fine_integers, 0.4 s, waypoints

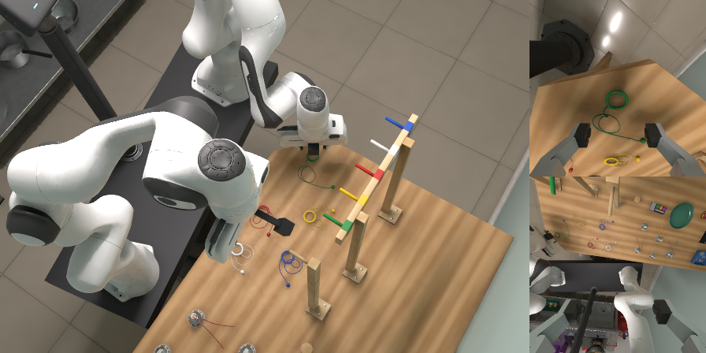R 450 -256 1413, 0 0 -100, 0 -100 0, 80. L 421 186 869, 0 0 -100, 91 41 0, 61. Camera 710 -537 2485, -22 33 -92, 91 40 -7
45017,-25553,141347,31413,-8,-2,8000,42074,18599,86882,17076,26336,36,6100

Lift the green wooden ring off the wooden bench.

45008,-25540,141351,31414,-6,-2,8000,42116,18276,81347,17102,26398,-38,6100
